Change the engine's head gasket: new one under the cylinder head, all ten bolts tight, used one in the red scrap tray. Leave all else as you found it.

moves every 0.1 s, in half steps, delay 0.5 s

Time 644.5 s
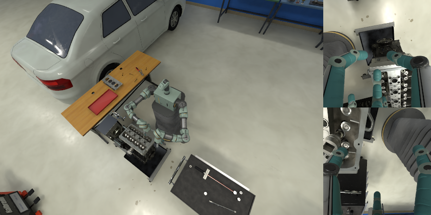C559 R426884397514599506574486566140t500430651i571541647m429541647e372831446 L456877354493598482476481405045t500530646i526485646m474485647e525842358

R566496479
R562498494t500511505
R524500514t500513506
R476498525t500506503 L500496504
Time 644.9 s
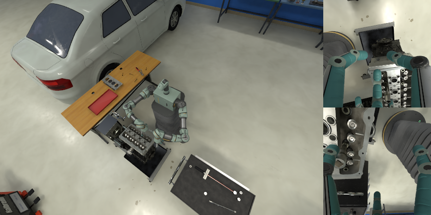C559 R422884395514599506576486564142t500413644i571541647m429541647e371830447 L455877354493598483476481405045t500530646i526485646m474485647e525842358

R445498532t500499500
R439496535e460514538
R432496527t500491497
R433496513t500485495
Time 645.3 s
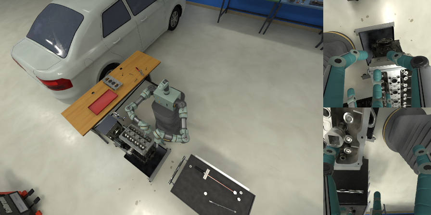C559 R432884392514599506575486564142t500419647i571541647m429541647e377830441 L456877354493598483476481405045t500530646i526485646m474485647e525842358

R469498491t500482493
R522500480t500491496
R557498472t500501500
R563496471
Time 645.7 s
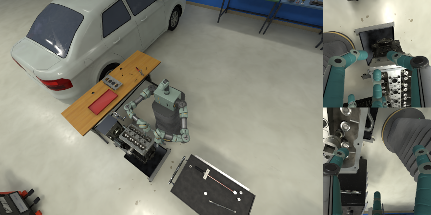C559 R426884397514599506574486565139t500431651i571541647m429541647e372830446 L456877354493598482476481405045t500530646i526485646m474485647e525842358

R564496481t500507503
R560500494t500511505
R524500514t500513506
R476496525t500505502
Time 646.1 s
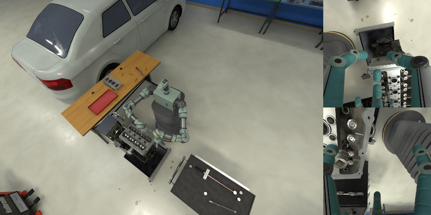C559 R421884395514599506575486564142t500414645i571541647m429541647e370831449 L455877354494598483476481405045t500530646i526485646m474485647e525842358

R445496532t500499500
R437496533
R436496525t500494498
R437496513t500489496
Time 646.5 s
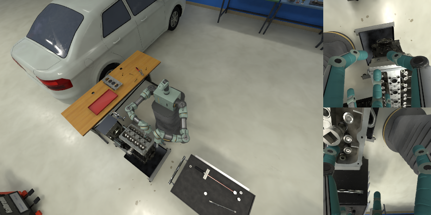C559 R432884392513599506575486564142t500419647i571541647m429541647e377830441 L456877354493598482476481405045t500530646i526485646m474485647e525842358

R473496493t500486494
R522498484t500496498
R556498474t500501500
R561496471
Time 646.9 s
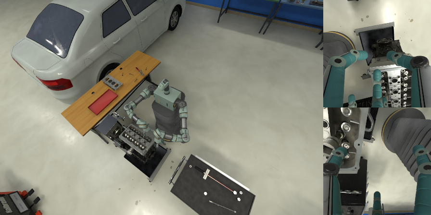C559 R424884397514599506575486565141t500428651i571541647m429541647e370831448 L456877355493598482476481405045t500530646i526485646m474485647e525842358

R564496479t500504502
R562500494t500509504
R525500511t500511505
R478498524t500505502
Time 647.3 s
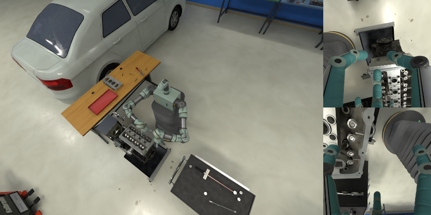C559 R421884395514599506575486564142t500415645i571541647m429541647e370831449 L455877354493598483476481405045t500530646i526485646m474485647e525842358

R445496532t500500499
R437496535t500498499
R432496527t500493498
R431496515t500486496
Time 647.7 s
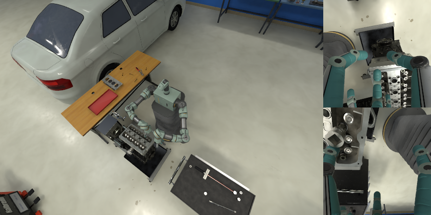C559 R431884392514599506575486564142t500417646i571541647m429541647e377829442 L456877354493598483476481405045t500530646i526485646m474485647e525842358

R448496501t500482494
Rt500493497
Rt500501500
R504496504
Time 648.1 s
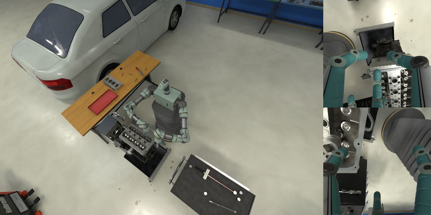C559 R426883397514599506574485565139t500431650i571541647m429541647e372830446 L456877354493598482476481405045t500530646i526485646m474485647e525842358

R503496506t500503501
R504498504
R521500494
R547502485
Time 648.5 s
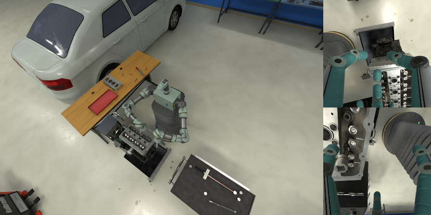C559 R417883397514599505575486564142t500414645i571541647m429541647e368830451 L455877354493598483476481405045t500530646i526485646m474485647e525842358

R560502476
R561500471e546508455
R566498477e542512459
R568500493t500511506
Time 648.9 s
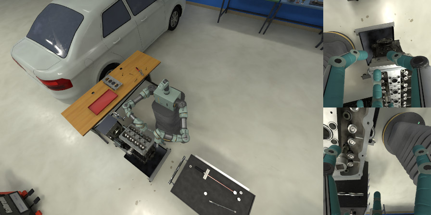C559 R418883397514599505575486564142t500418646i571541647m429541647e368830451 L456877354493598482476481405045t500530646i526485646m474485647e525842358

R532498513t500515507
R481498526t500511505
R443496532t500501500
R435496535t500497499
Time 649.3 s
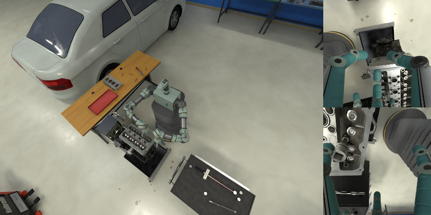C559 R425884393513599505577487563142t500407641i571541647m429541647e373829445 L455877355493598482476481405045t500530646i526485646m474485647e525842358

R434496525t500492497
R439496510t500486495
R475496491t500485494
R524498481t500496498
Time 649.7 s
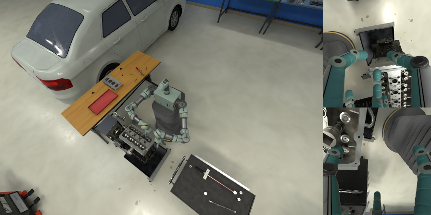C559 R429884395514599505575486565142t500425650i571541647m429541647e374830444 L456877354493598482476481405045t500530646i526485646m474485647e525842358

R556498474t500501501
R564496473t500503501
R562496481
R562500494t500510504
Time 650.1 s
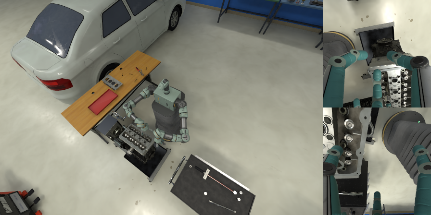C559 R419883398514599505575486564142t500418647i571541647m429541647e369831450 L455877355493598482476481405045t500530646i526485646m474485647e525842358

R523500510t500512505
R478498522t500504502
R445496532t500499500
R439496535
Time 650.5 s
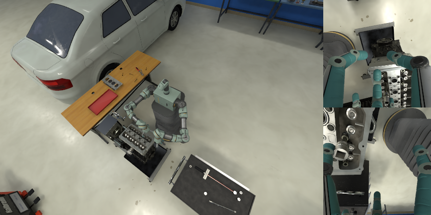C559 R426883393513599505576487563142t500409642i571541647m429541647e373830445 L455877354493598482476481405045t500530646i526485646m474485647e525842358

R434496527
R437496513t500489496
R473496493t500487495
R522498482t500495498
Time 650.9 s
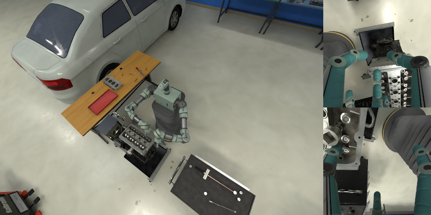C559 R429883395514599505575486565142t500422648i571541647m429541647e374830444 L456877354493598482476481405045t500530646i526485646m474485647e525842358

R556498474t500501500
R561496471
R566496479
R564500493t500511505
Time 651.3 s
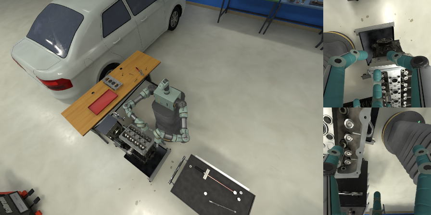C559 R420883398514599505575486564142t500419647i571541647m429541647e369830450 L455877355493598482476481405045t500530646i526485646m474485647e525842358

R528500513t500514506
R478498524
R445496532t500501501e460516536
R437496535t500497499e456514543
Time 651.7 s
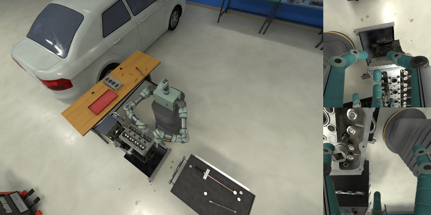C559 R427883392513599505576486564142t500408642i571541647m429541647e375829443 L455877354493598483476481405045t500530646i526485646m474485647e525842358

R434498525
R437498511t500486495
R473498493t500483494
R522498482
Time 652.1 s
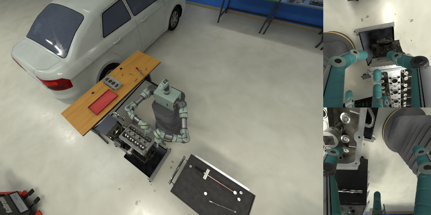C559 R429883395514599505575486565142t500425649i571541647m429541647e374829444 L456877354493598482476481405045t500530646i526485646m474485647e525842358

R556498474t500500501
R564496473t500503502
R564496481t500508503
R562500494t500513506
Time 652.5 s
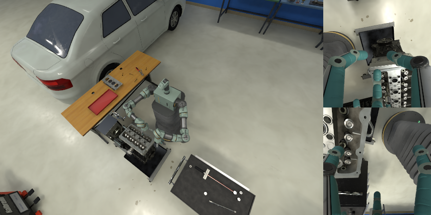C559 R420883398514599505575486564142t500419647i571541647m429541647e369830450 L455877355493598482476481405045t500530646i526485646m474485647e525842358

R525500511t500516506
R478498524t500508503
R445496532t500500499
R439496535t500496499
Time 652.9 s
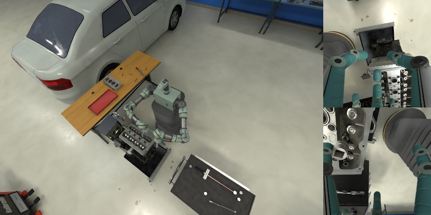C559 R426883393513599505576487563142t500407642i571541647m429541647e373830445 L455877354493598482476481405045t500530646i526485646m474485647e525842358

R438496525t500494498
R441494512t500489497
R477496494t500488496
R524498483t500497499
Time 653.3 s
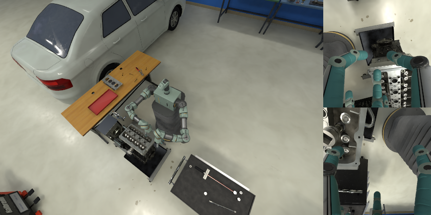C559 R428883395514599505575486564142t500424648i571541647m429541647e374830445 L456877354493598482476481405045t500530646i526485646m474485647e525842358

R554498474t500501500
R561496471
R564496479t500505502
R563500491t500511505
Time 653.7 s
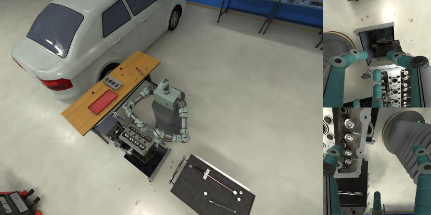C559 R419883398514599505575486564142t500417646i571541647m429541647e368830450 L455877354493598482476481405045t500530646i526485646m474485647e525842358

R527502511t500514506
R478498524t500507503
R445496532t500500499
R437496535t500497499
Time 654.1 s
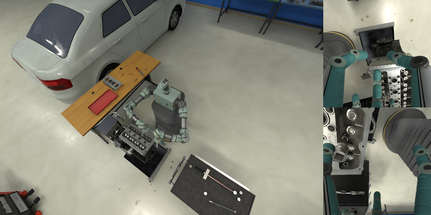C559 R426883393513599505576487563142t500408642i571541647m429541647e373829445 L455877354493598482476481405045t500530646i526485646m474485647e525842358

R434496525
R433496513t500487496e469508533
R450496503t500484495e482508520
Rt500493497e495508507
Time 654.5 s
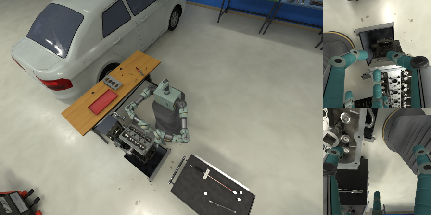C559 R430883394514599505575486564142t500422648i571541647m429541647e376829443 L456877354493598482476481405045t500530646i526485646m474485647e525842358

Rt500501500
hold
hold
R500496502
